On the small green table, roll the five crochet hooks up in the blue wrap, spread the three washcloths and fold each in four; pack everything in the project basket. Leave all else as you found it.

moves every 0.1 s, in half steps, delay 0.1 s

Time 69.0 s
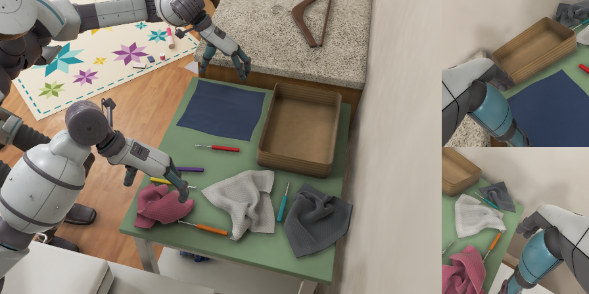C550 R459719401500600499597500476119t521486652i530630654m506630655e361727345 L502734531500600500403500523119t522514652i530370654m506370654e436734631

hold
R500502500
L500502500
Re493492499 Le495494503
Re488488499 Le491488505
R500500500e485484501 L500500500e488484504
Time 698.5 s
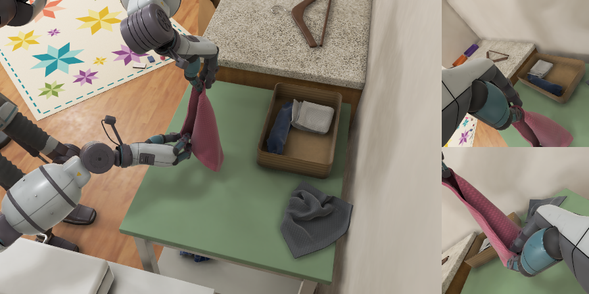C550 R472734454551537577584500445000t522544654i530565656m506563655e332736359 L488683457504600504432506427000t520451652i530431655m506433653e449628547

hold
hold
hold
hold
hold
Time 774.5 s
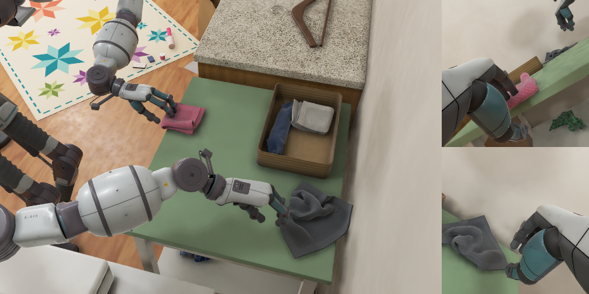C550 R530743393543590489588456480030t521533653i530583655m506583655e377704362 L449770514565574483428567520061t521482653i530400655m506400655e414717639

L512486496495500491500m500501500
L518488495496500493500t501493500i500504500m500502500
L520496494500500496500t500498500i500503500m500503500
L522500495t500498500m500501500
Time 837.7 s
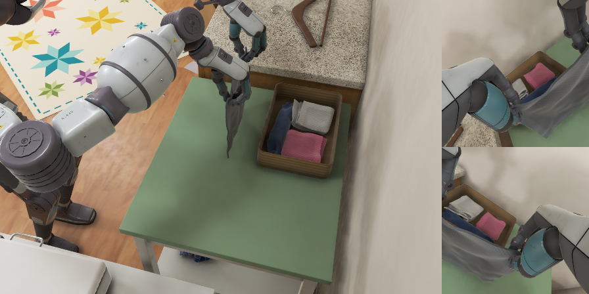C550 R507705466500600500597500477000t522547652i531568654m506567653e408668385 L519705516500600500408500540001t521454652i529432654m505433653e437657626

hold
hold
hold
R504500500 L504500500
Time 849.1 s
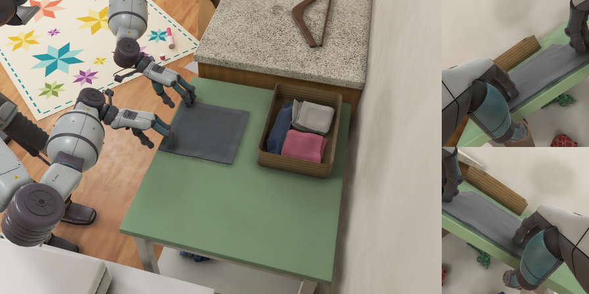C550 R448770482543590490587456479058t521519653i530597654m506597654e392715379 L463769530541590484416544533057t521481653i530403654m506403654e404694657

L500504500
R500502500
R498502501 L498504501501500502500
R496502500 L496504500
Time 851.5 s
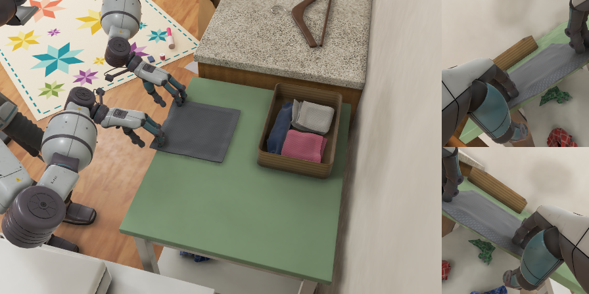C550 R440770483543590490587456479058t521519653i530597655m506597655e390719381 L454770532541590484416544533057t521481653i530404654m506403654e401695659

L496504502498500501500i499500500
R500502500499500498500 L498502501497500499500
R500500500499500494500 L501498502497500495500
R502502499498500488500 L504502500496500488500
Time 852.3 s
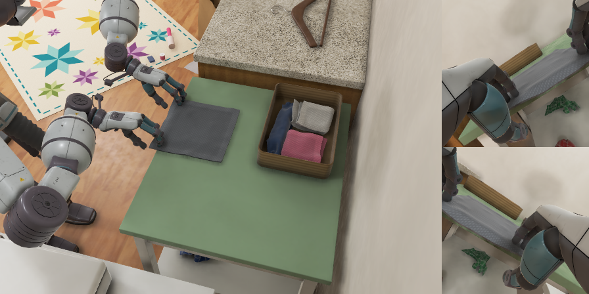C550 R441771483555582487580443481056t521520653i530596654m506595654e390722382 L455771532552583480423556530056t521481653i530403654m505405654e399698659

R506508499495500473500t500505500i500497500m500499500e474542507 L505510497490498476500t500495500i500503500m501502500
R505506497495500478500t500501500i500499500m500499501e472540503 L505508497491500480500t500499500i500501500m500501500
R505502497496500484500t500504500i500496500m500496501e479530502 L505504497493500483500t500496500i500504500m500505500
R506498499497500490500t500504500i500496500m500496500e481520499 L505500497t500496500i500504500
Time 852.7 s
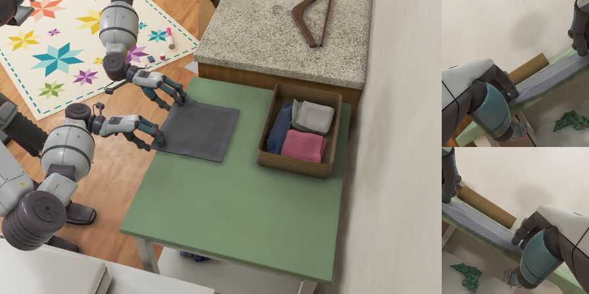C550 R443772483568572484570430484052t521522653i530595654m506595654e386729384 L457772532565572474433570526052t522478653i530405654m506406654e398703658

R504498500t500506500i500494500m500495500e482516496 L505496497t500494500i500506500m500505500
R506496499t500504500m500495500e482514496 L504494498t500496500m500505500
R504496498t500504500i500495500m500495500e484512495 L504496498t500496500i500505500m500505500
R505494497502500504500t500503500i500496500m500495500e490504494 L505494497502500504500t500497500i500504500m500505500
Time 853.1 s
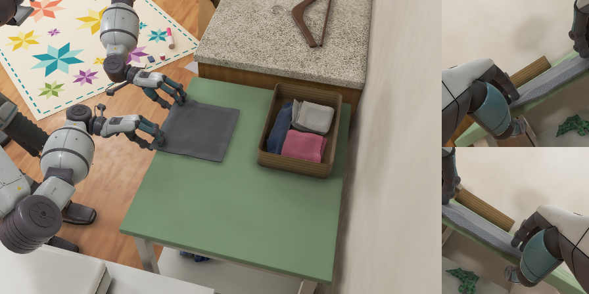C550 R444772483570570483568428484040t522528653i530588654m506589655e383732384 L458771531567570474435571525040t522473653i530412654m506412654e399704657

R506492499504500507500t500505500i500496500m500495500e498496492 L505492497504500507500t500495500i500505500m500505500
R508490498504500516500i500496500m500495500e502488492 L508490498506500515500i500504500m500505500
R508486498506500524500t500505500i500496500m500495500e505480488 L510488497508500523500t499495500i500504500m500505500
R511484499508500532500t500504500i500496500m500495500e507476487 L510486497512500530500i500504500m500505500
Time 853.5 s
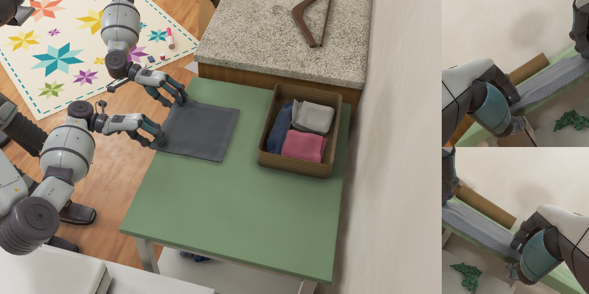C550 R445770482563576484574435482030t522532653i530583654m506582655e382732382 L459769531561576476429565527030t522468653i530417654m506418654e400702657

R512486498507500535500t500505500i500496500m500495500e509474486 L510484497513500534500t500495500i500504500m500505500
R512486496507500535500i500496500m500495500e509474486 L512484496513500534500t500496500i500504500m500505500
R512486496508500532500t499504500i500496500m500495500e510474488 L513486495512500532500t500495500i500504500m500505500
R512488498507500526500t499504500i500496500m500495500 L513490495509500525500t500496500i500504500m500505500
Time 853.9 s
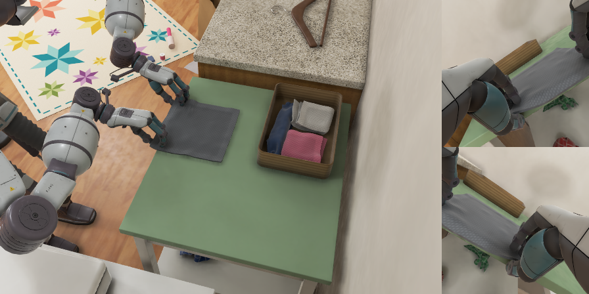C550 R447768482543590489587456479019t522538653i530578654m506576655e384727380 L461767530541590484416544532019t521463653i530422654m506424655e402695657

R512490498505498518500t500504500i500496500m500496500 L512492496507502517500t500496500i500504500m500504500
Rt500505500i500495500 L505494497505502509500t500496500i500504500
R502498499501500502500t500504499i500498499m500498499 L502496499502500504500t500499500i500501500
Rt501512497i500493498m500495498 Lt501492498i500505499m500504499
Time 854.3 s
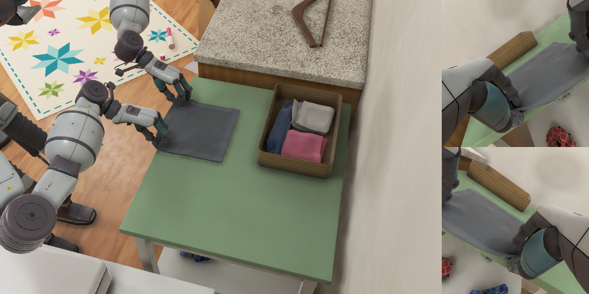C550 R448766482533594492592466479009t522543653i530573655m506572655e385723378 L462766530531594488412534535009t522458653i530427654m506429655e406691656

Rt502518494i500489496m500493497 Lt501485495i500510497m500506498
Rt502516494m500494498 Lt502481494i500512496m500507497
Rt501514495i499490497m500495499
Lm500505498
Rt501514495 Li499510496m501506498
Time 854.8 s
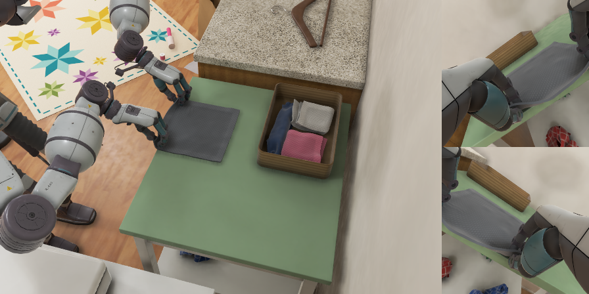C550 R448766482533594492591466478000t522549652i530570654m505567653e385724378 L462766530531594488412534534000t523452652i530431654m506432653e406691656

Rt502516494i500489496m501496498 Lt501485494
Rm501495498
Li500511496m500505498
hold
Rm500496498
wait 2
R500496500501500502500 L500496500
R502488499 L502490499501500502500
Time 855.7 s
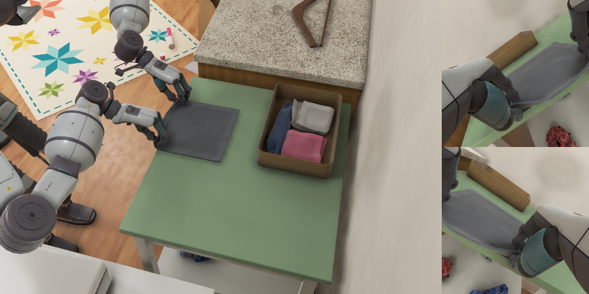C550 R448766482533594492591466478000t522549652i530570654m506566653e385724378 L462765530531594488412534534000t523452652i530431654m506434654e406691656

R505480497500502504500 L506480499502500504500
R508474498502502508500 L510472497501500506500
R512468498503502510500e515478499 L514466497502500508500
R516464496503502510500e517474498 L516466496505500509500
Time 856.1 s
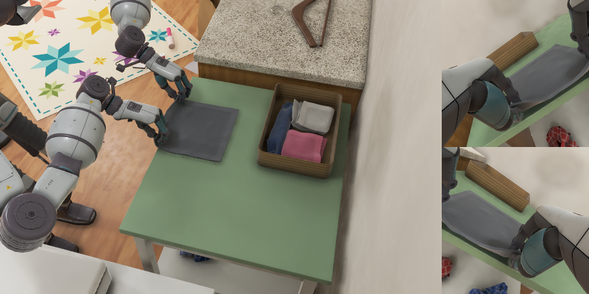C550 R449762481529595493593470477000t522549652i530569654m506566653e386722378 L463761529528595488411531535000t523452652i530431654m506435653e406689656

R518464495503502510500e515476499 L520466494505500509500
R520468494501500511500e512478498 L523468492503500510500
R526470493501500511500e512476498 L526468493503500510500
R531470490503500510500e512476496 L529470491505500509500
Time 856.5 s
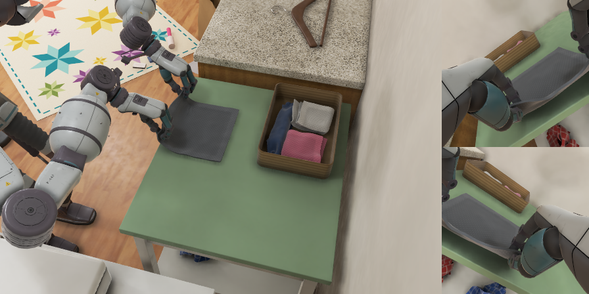C550 R453755480522597494594477476000t522549652i530569654m506566653e389717378 L467754528522597491409524535000t523452652i530431654m506435653e409685655

R533474489503500510500e510478497 L534474491505500509500e526478481
R535478488503500510500e510480497 L535478488503500510500
R537482489502500508500e509480500 L537480489503500510500
R537488489503500510500e509484500 L537488489505500509500
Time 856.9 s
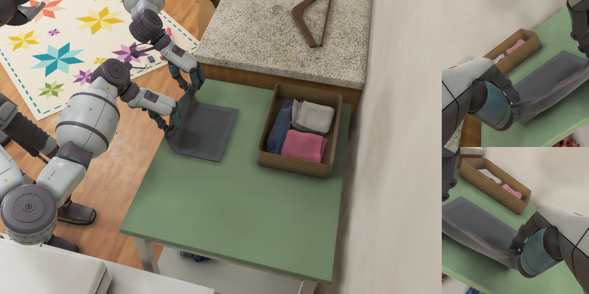C550 R459750478516599496596484475000t522548652i530569654m506566653e391712377 L473749527516598493408517536000t523452652i530431654m506435653e414681652

R540490490503500510500e509484500 L542490489505500509500
R544492488503500510500 L542494489503500510500
R544492488503500510500 L544492488503500510500
R543496486503500510500 L542496489505500509500
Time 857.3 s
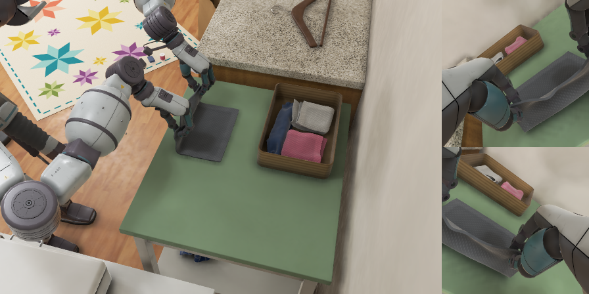C550 R468748476507600498597492475000t522548652i530569654m506566653e393709378 L482747524508600496407509536000t523452652i530431654m506435653e420679647

R541498487502500508500 L542498489505500509500
R539502488502500508500e509488504 L542502489503500510500e528490472
R539506488503500510500 L539506488503500510500
R539510488503500510500 L537510489505500509500
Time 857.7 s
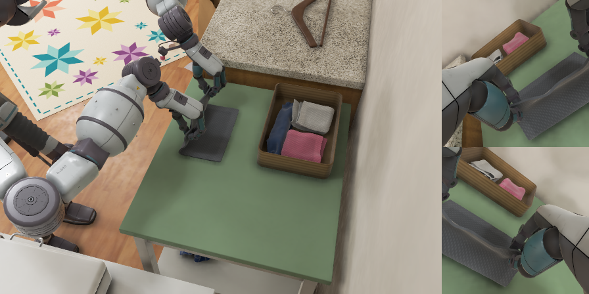C550 R475748474501600499597499475000t522548652i530569654m506566653e396707379 L490747522501600499407501537000t523452652i530431654m506435653e426678641

R536516490503500510500 L537514489505500509500
R536516490503500510500 L536516490505500509500
R534518491505500509500 L534518491503498510500t501484494
R531520490503500510500 L532520492503500510500
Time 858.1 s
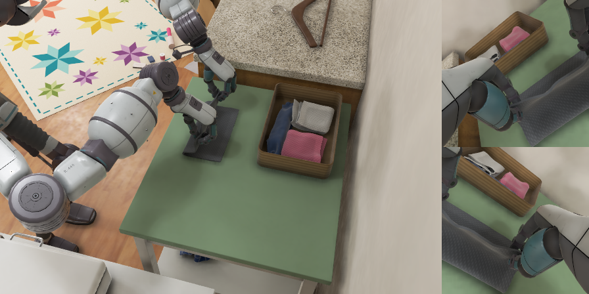C550 R484751471492600502597508475000t522548652i530569654m506566653e398707382 L498750520493600503407492536000t523452652i530431654m506435653e431678634

R529524491503500510500e510498510 L530524493505500509500e522500470
R528526492503500510500 L528526492505500509500e523500467
R525528491503500510500 L525528491505500509500e519504472
R521528493502500508500 L521530493502500508500
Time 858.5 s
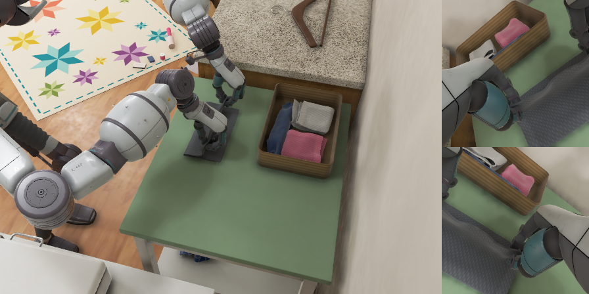C550 R490756469484599504596516475000t522548652i530569654m506566653e400707384 L504755518485599505408484536000t523452652i530431654m506435653e436678628

R516524496503500505500 L518526495503500505500
R511524499502500504500 L512522498502500504500
R507516496 L506514499501500502500
R504510498500500500500 L504510498
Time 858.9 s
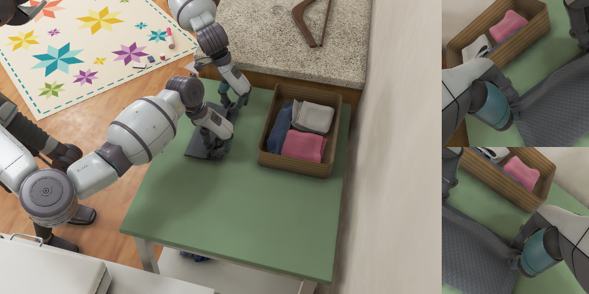C550 R493762469480598505595521476000t522548652i530569654m506566653e401709387 L508761517481598507409480536000t523452652i530431653m506436653e439680623

hold
L500502500
hold
L500500500501500502500
hold
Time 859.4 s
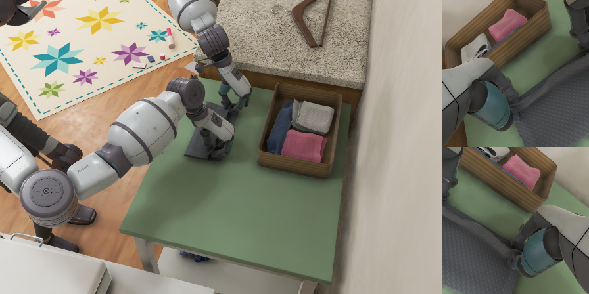C550 R493762468480598505595521476000t522548652i530569654m506566653e401709387 L508761517481598507409480536000t523452652i530431653m506436653e439681622

hold
hold
hold
R508500498499500498500t502514495i499491497m500497499 L505502497498500496500t501486495i500509497m500502499
R513500495498500496500t501507498i500496499m500501500 L508502494499500494500t500493498i500504499m500498500
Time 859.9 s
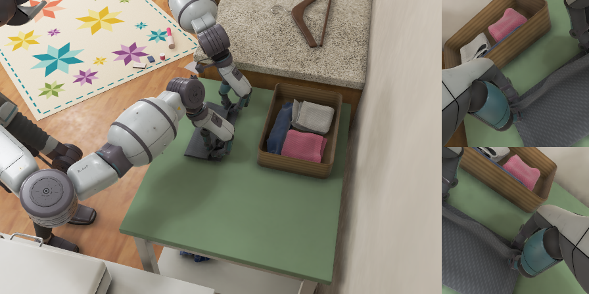C550 R493762468480598505595521476000t522548652i530569654m506566653e401709387 L508761517480598508409479536000t523452652i530431653m506436653e439681622

R512502498499500494500t500495501i500504501m500508501 L508504494498500492500t499504501i500496501m500491502
R508502498498500492500t500496501i500503501m500506501 L509502495496500493500i500497501m500493502
R505502497498500492500t500492501i500507501m500508501 L506502499496500493500t499509501i500493501m500491501
R506500499498500492500t500496501i500503501m500503501 L506498499495500491500t499504501i500498500m500497500
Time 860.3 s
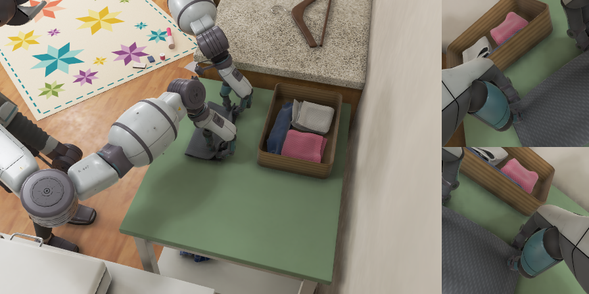C550 R496763468484599504596517475006t522545653i530571654m506572654e401710387 L510762516485599506408484536005t522454653i530428654m506429654e439682622

R506500499497500490500t500495500i500504500m500504500 L505498497497500490500t500505500i500496500m500496500
R504498500497500490500t500499500i500501500m500501500 L505498497497500490500t500501500i500499500m500499500
R504498498498500488500t500496500i500504500m500504500 L504500498497500490500t500504500i500495500m500496500
R504498498498500488500t500499500i500501500m500501500 L504498500494500489500t500501500i500499500m500499500e494498510
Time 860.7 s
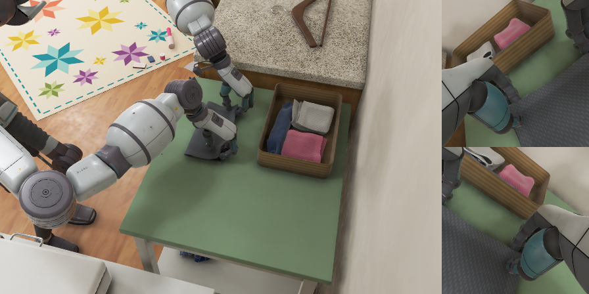C550 R497762467490600502596510475016t521540653i530576655m506576655e400710386 L511762515492600504407491536016t521460653i530424655m506424655e438683624

R504498500497500490500t500496500i500504500m500504500 L504496498494500489500t500504500i500496500m500496500
R505496502497500490500t500499500i500501500m500501500 L504496500496500488500t500501500i500499500m500498500
R504494500497500490500t500496500i500504500m500504500 L504494498496500488500t500505500i500495500m500495500
R504490498497500490500t500499500i500501500m500501500e496494493 L504490498495500491500t500502500i500499500m500499500
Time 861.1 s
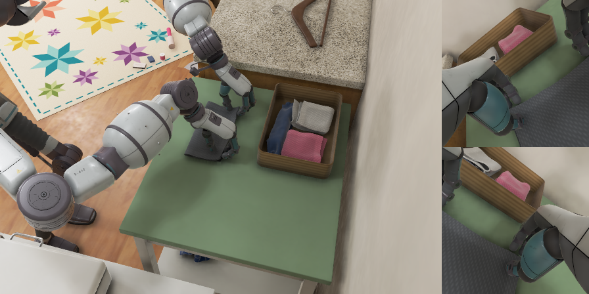C550 R498762467499600500597501475022t521537653i530579655m506579655e399711385 L512761515500600500407499536022t521463653i530421655m506420654e437683626

R505484497497500490500t500496500i500504500m500504500e498490492 L504484498495500491500t500504500i500496500m500496500
R504480500498500492500t500499500i500501500m500501500 L506480499498500492500t500501500i500499500m500499500
R504476500499500494500t500496500i500504500m500504500 L504476500497500495500t500505500i500495500m500496500
R505470497500500496500t500499500i500501500m500501500 L504470498498500496500t500502500i500499500m500499500
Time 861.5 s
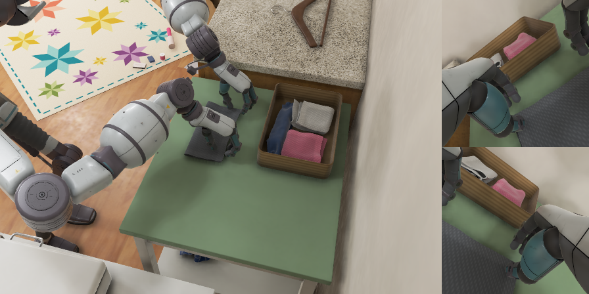C550 R500759467505600498597494475028t521534653i530582655m506582655e399710384 L514758515506600498407506536029t521467653i530417655m506417655e436683628

R503466496t500496500i500504500m500504500 L504466498t500504500i500496500m500496500
R502464499499500498500t500493500i500506500m500506500 L503464496499500498500t500506500i500494500m500493500
R501474502t500490500i500509500m500509500 L502476499t501510500i500490500m500490500
Rt500489500i500510500m500510500 Lt501510500i500490500m500490500
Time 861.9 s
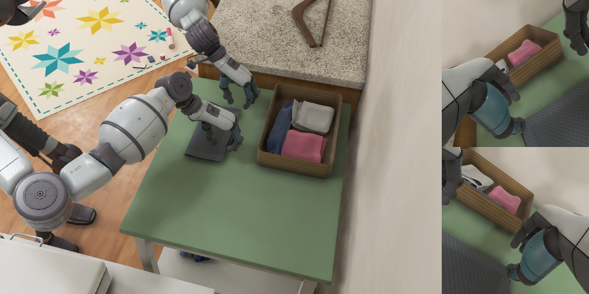C550 R501752466508600498597492475036t521530653i530587655m506587655e399707383 L515751514508600497407509536038t521471653i530413655m506412655e435681629

R500500500
Rm500504500 L500500500
hold
Ri500501500 L500498500
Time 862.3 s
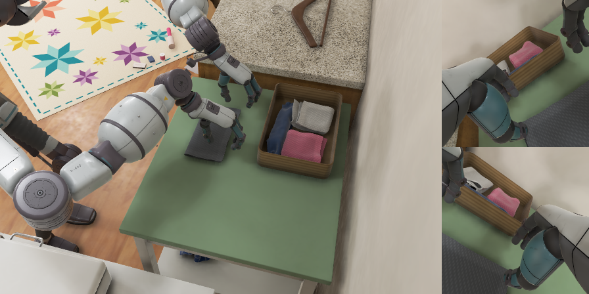C550 R501750467508600498597492475056t521520653i530596655m505596655e399707384 L515750514508600497407509536057t522480653i530403655m506403655e435681629

hold
L500498500
hold
hold
hold
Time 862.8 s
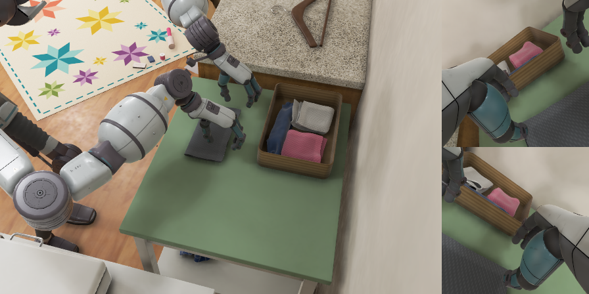C550 R501750466508600498597492475058t521519653i530597655m505597655e399707384 L514750514508600497407509536058t522481653i530403655m506402655e435681629

R498498496i500499500 L500498500500502500500
R496496493i500500499 L499498498500506500500t500502500i500499500m500499500
R495492487500498500500e492488486 L496496497501512502500
R492490481t501499500i500501500m500501500 L496494497501518502500
R490486476499498498500 L495492496501522502500t500502500i500498500m500498500e498484505
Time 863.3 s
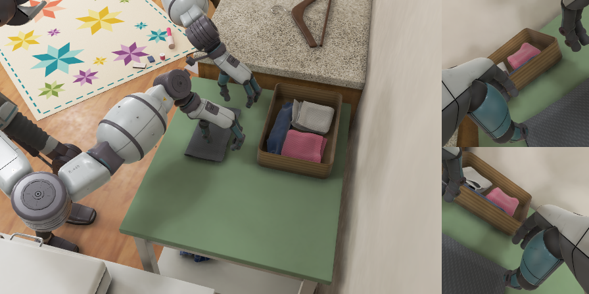C550 R500750465508600498597492476058t521519653i530597654m505597655e399706382 L514749514508600497409508541059t522482653i530402655m506402655e435680629

R486484474501498497500 L493494495501524502500e498484505
R485482472501496497500t500499500i500501500 L491494491501524502500t500503500i500497500m500497500e499486503
R484482470500496500500m500501500 L491494491501524502500t500501500i500499500m500499500
R482484471500496500500 L489496492501526502500t500503500i500497500m500497500
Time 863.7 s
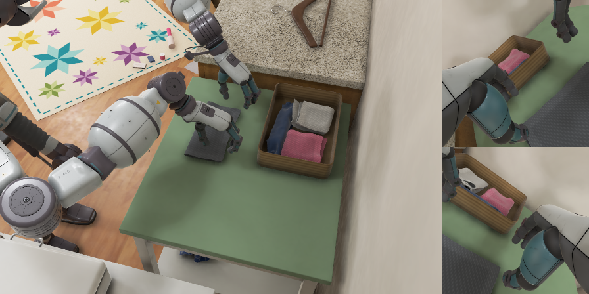C550 R497746459510600498597490477059t522518653i530598655m505598655e394704377 L513748512506600497417507556064t522484653i530400655m506400655e435677630

R482484471t500499500i500501500m500501500 L489498492501528502500t500501500i500499500m500499500
R482482471499498498500 L490498490499528503500t500504500i500496500m500496500
R481482469499496498500t500498500i500501500m500501500 L489498488499530503500t500501500i500499500m500499500
R480484467t500499500e470486469 L486500487501532502500t500504500i500496500m500496500
